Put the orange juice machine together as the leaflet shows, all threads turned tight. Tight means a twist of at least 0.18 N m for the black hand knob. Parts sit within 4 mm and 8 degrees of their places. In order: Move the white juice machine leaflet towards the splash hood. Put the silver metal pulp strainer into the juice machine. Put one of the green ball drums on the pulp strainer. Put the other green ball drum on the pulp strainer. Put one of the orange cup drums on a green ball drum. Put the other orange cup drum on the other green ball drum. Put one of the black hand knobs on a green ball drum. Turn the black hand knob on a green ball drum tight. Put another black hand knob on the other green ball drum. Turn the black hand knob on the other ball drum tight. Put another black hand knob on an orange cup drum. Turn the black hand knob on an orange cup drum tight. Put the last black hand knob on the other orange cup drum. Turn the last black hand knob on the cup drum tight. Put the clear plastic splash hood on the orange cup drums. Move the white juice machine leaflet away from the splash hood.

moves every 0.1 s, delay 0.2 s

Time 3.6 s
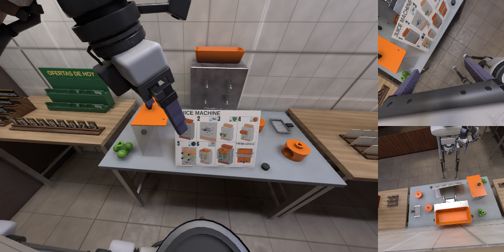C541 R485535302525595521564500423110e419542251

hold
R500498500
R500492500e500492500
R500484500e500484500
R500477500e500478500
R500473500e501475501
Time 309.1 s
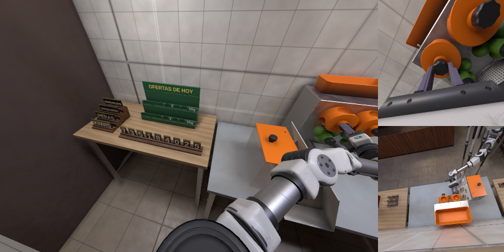C541 R679595361526501597571568480035e577573296

R500500500507500524500
R500500500505500517500
hold
hold
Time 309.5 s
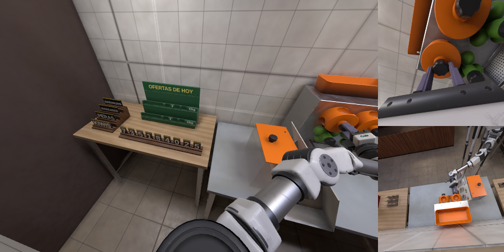C541 R679595361526501597548587487037e577572295

hold
R500500499500500501531
R499500497
hold
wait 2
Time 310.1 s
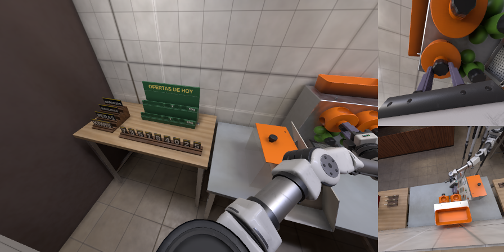C541 R679595361526501597547587487037e577572295

hold
hold
hold
hold
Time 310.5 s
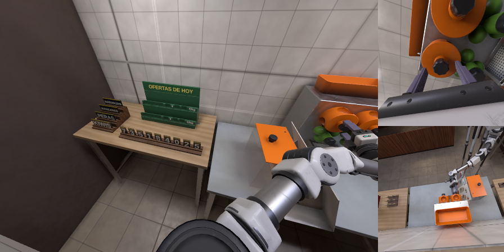C541 R679595360526501597546588487068e577572296

R498500493e500493500
R495500484500500500503
R491499474499501500500
R485499471497502499500
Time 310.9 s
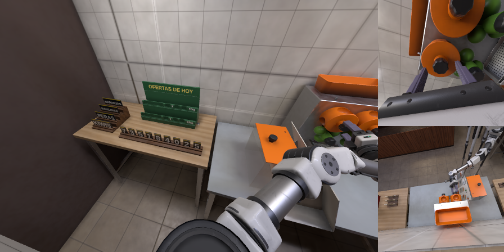C541 R678595357526501597546588487068e576569296

R471497481491503496500
R457495494484505493500
R448492502480506491500e441461545
R447492503479506491500e437467540
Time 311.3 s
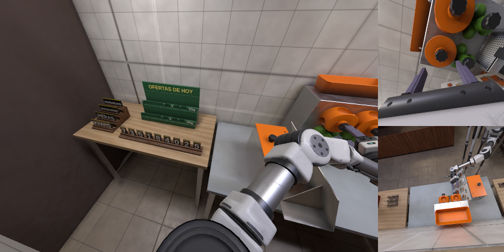C541 R667594349531511594550583474071e565558308

R448493502479505492500e433485539
R448493503479504492500e430495536
R447495504478503492500
R446497504478502492500
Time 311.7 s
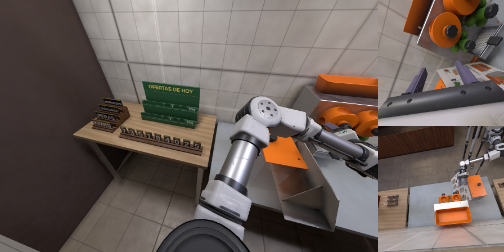C541 R646591350541533585556565448071e538549324

R446502504477502493500
R447506505477501494500
R447509506477501495500
R448513506477500495500e434513503
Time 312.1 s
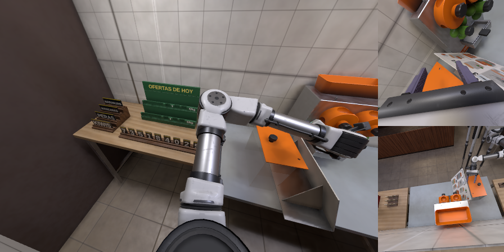C541 R624591351547554570559539430071e509550331

R448517507477499496500
R451519507477499497500
R460518506481499497500
R472514504486499498500
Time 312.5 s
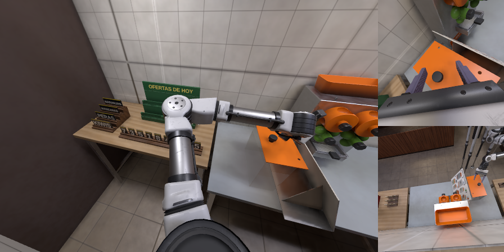C541 R605597353550568553561515422071e489554332

R485508502
R495502501497500500500
hold
hold
